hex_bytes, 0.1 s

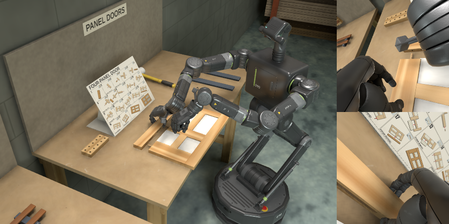R -41 1083 1461, 5 96 26, -88 -9 47, 43, tips 14 17 124, 23 74 126, 6 74 125, -10 43 55, -22 42 50. L 65 971 1253, 0 100 0, 99 0 17, 14, tips 15 -26 124, 15 -68 125, 6 -43 74, -10 -40 66, -22 -39 60. Base. Camera 1100, 1 57 82, 100 -1 0

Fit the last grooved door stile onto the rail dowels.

7FE817803800800800B778008008008008008008008008008008008008008008007FC7FD803800800800D9F800800800800800800800800800800800800800800800800800800
